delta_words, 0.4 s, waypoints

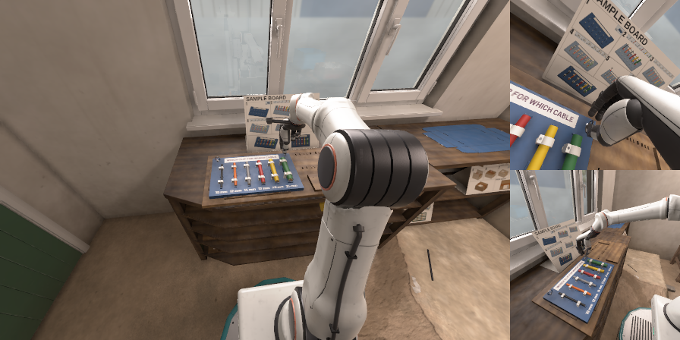R 147 489 707, 2 100 -1, 1 1 100, 18, tips 21 46 176, 30 85 178, 6 86 178, -14 57 94, -30 56 85. Base. Head -7 42. Camera 578, 0 67 74, 100 0 0

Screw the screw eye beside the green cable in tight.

R right 1 near 3 ccw 23 tipleft 1t500500500i501500500m500500500r500500500l501500500 B500500500 E500500
